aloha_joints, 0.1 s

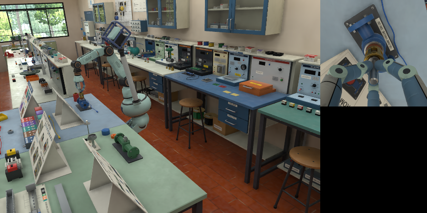R joints -32 9 90 -6 72 -109, 400 234 1030, 0 0 -100, -79 62 0, 6, tips 0 -10 146, 9 5 146, -10 6 146. Torso joints 168. Base. Camera 17 2607 1723, -14 -92 -37, -98 17 -5
[-0.552, 0.163, 1.565, -0.103, 1.252, -1.901, 0.04, 0.000, -0.010, 0.146, 0.009, 0.005, 0.146, -0.010, 0.006, 0.146, 0.168, 0.000, 0.000, 0.000]

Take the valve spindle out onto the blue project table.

[-0.552, 0.162, 1.564, -0.103, 1.253, -1.901, 0.04, 0.000, 0.006, 0.136, -0.013, -0.007, 0.129, 0.010, -0.006, 0.131, 0.168, 0.000, 0.000, 0.000]
